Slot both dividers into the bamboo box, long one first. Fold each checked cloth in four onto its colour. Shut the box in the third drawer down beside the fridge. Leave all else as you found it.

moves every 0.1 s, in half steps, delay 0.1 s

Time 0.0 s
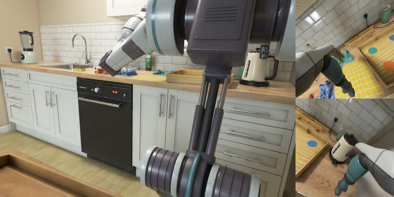C515 R665506524500600501548499588119t521486652i530630654m506630655e713519429 L521499603500600500452500412119t521514652i530370654m506370654e452523522

hold
L506502504t500497501i500503501m500504500
L513506509t500493501i500507501m500507500
L527514518t500490501i500510501m500510500
L542520526t500489500i500510500m500511500
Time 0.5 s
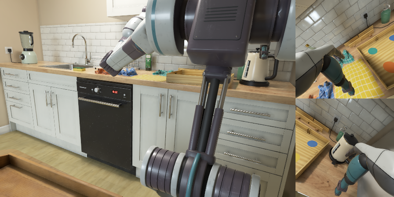C515 R665506524500600501548499588119t521486652i530630654m506630655e713519429 L523500605500600500452500412112t522508653i530377655m506375654e453523523

L557524532t500490500i500509500m500511500
L560526534t500490500i500510500m500511500
L561528536t500490500i500510500m500510500
L561528536t500489500i500510500m500511500
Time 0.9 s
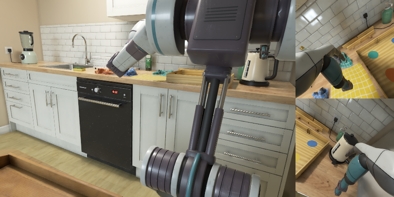C515 R665506524500600501548499588119t521486652i530630654m506630655e713519429 L537507613500600500452500412082t522494653i530391655m506391654e464525529

L561528536t500489500i500510500m500511500
L561526536t500489500i500511500m500511500
L561526536t500490500i500511500m500511500
L562526538t500491500i500511500m500510500
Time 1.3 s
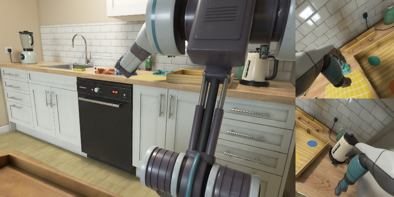C515 R665506524500600501548499588119t521486652i530630654m506630655e713519429 L548512620500600500452500412058t522482653i530403655m506403655e473526532

L562526538t500492500i500505500m500505500
L560524539t500498500i500504500m500503500
L558520540t500497500
L561518541t500499500i500504500m500502500
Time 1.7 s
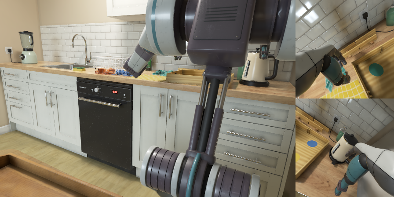C515 R665506524500600501548499588119t521486652i530630654m506630655e713519429 L562517628500600499452500412043t522474653i530411655m506411654e485526537

L560516543503500501500t500493499i500505499m500503499
L559516544t500499500i500500499m500501500
L559516544i500498500m500499500
L559514546
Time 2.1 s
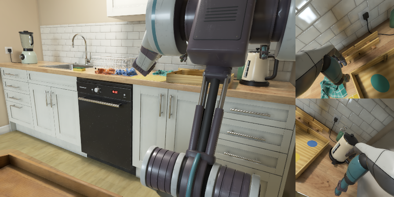C515 R665506524500600501548499588119t521486652i530630654m506630655e713519429 L575521638500600499452499412037t522471653i530414654m506413654e498524541

L559512546
L558510547
L558512547
L558512547
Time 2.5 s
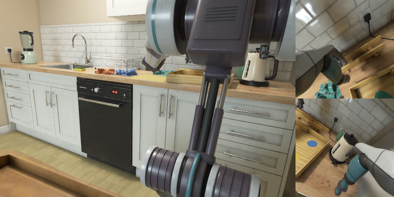C515 R665506524500600501548499588119t521486652i530630654m506630655e713519429 L587524648500600499452499412040t521472653i530412655m506412654e512519545

L558512547
L558512547
L555512546
L553510542
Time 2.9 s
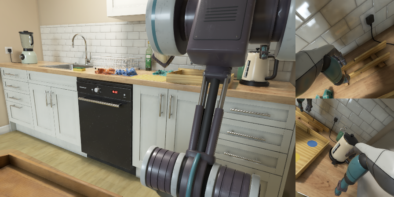C515 R665506524500600501548499588119t521486652i530630654m506630655e713519429 L600527658500600499452499412040t521472653i530412655m506411654e527511547

L542508535
L528504524
L514502513
hold
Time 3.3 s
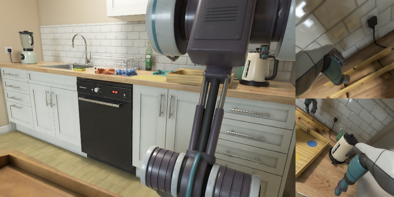C515 R665506524500600501548499588119t521486652i530630654m506630655e713519429 L608528665500600499452499413040t521472653i530412655m506411654e540501548

L499502503
hold
hold
L500504500
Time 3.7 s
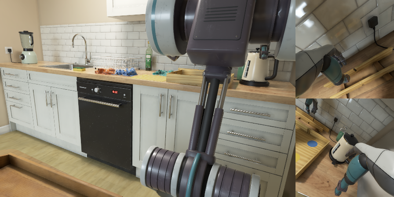C515 R665506524500600501548499588119t521486652i530630654m506630655e713519429 L609528665500600500452500412040t521472653i530412655m506411654e541501548

L501508502
L504516503
L506526504
L505536504
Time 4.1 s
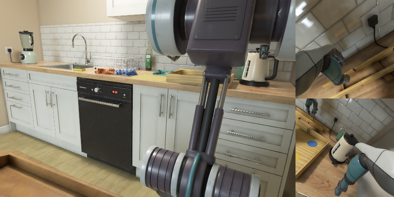C515 R665506524500600501548499588119t521486652i530630654m506630655e713519429 L609531665501600500452500412040t521472653i530412655m506411654e541501548

L503540505
L502538504
L503538501
L502530499
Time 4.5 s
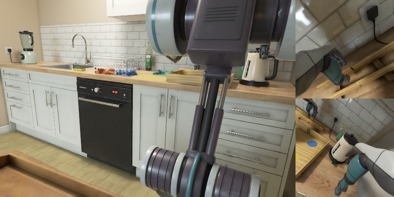C515 R665506524500600501548499588119t521486652i530630654m506630655e713519429 L610539666500600500452500412040t521472653i530412655m506411654e542503547

L499520498
L500510500
hold
hold
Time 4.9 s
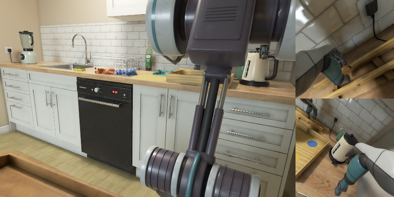C515 R665506524500600501548499588119t521486652i530630654m506630655e713519429 L610543666500600500452500412040t521472653i530412655m506411654e542506546

Lt500499500i500501500
Lt500496500i500504500m500504500
Lt500495500i500505500m500505500
Lt500495500i500506500
Lt500496500i500506500m500505500
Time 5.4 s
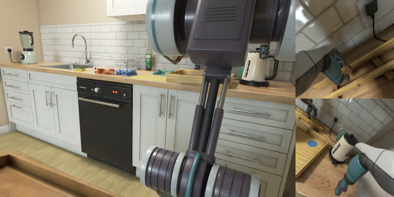C515 R665506524500600501548499588119t521486652i530630654m506630655e713519429 L610543666500600500452500412030t522467653i530417655m506416654e542506546

Lt500496500i500506500m500505500
Lt500496500i500506500m500505500
Lt500496500i500506500m500505500
Lt500496500i500506500m500505500
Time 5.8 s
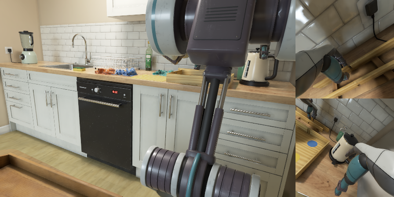C515 R665506524500600501548499588119t521486652i530630654m506630655e713519429 L610543666500600500452500412020t522463653i530424655m506421654e542506546

Lt500496500i500506500m500505500
Lt499495500i500506500m500505500
Lt499495500i500501499m500505500
Lt500495500i500500499m500505500
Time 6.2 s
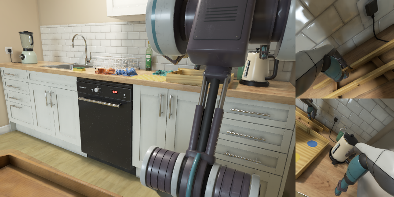C515 R665506524500600501548499588119t521486652i530630654m506630655e713519429 L610543666501600500452500412009t521458653i530430655m506428654e542506546

Lt500495500m500505500
Lt500498500i500502500m500500499
Lt501488496i500509498m500503498
Lt502478491i500515494m500507496
Lt503473488i499518492m500510495
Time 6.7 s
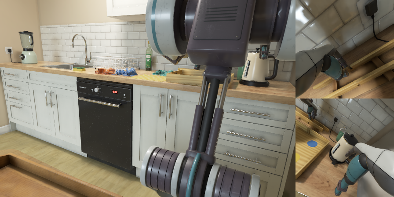C515 R665506524500600501548499588119t521486652i530630654m506630655e713519429 L610543666500600500452500412005t521455654i530430655m506429654e542506546

Lt503475489
Lt503475490i499519493m501510496
Li500519492
hold
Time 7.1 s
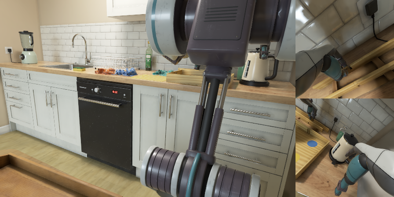C515 R665506524500600501548499588119t521486652i530630654m506630655e713519429 L610543666501600500452500412002t521453652i529431655m506430654e542506546

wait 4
L500492500
L500486500
L499472498
L499462498
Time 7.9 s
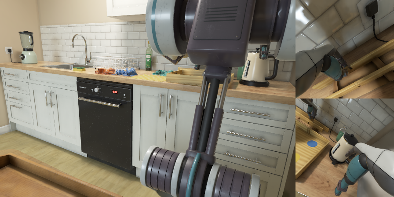C515 R665506524500600501548499588119t521486652i530630654m506630655e713519429 L610541666500600500452500412002t521453653i530431654m506431654e542505547

L500456500
L500456500
L499456498
L499454498
